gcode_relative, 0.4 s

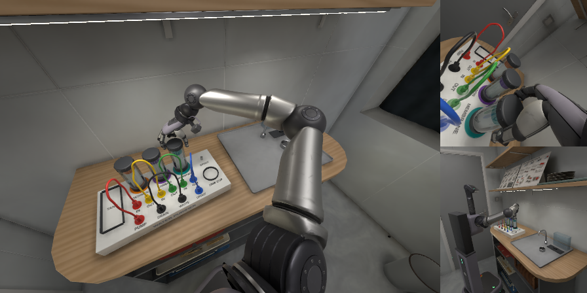R 505 -198 1036, -1 0 -100, 63 78 -1, 65, tips 12 0 105, 20 78 105, 5 78 105, -8 34 55. Base. Head -43 45. Camera 110 -58 1411, 52 -48 -70, -68 -74 0

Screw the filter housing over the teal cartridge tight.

G91 G1 X-0.5 Y-0.1 Z0.8 A-0.2 B-0.1 C43.4 S57.5
M100 (thumb) 0.1 3.0 0.0
M100 (index) 0.0 -5.0 0.0
M100 (middle) 0.1 -4.8 0.0
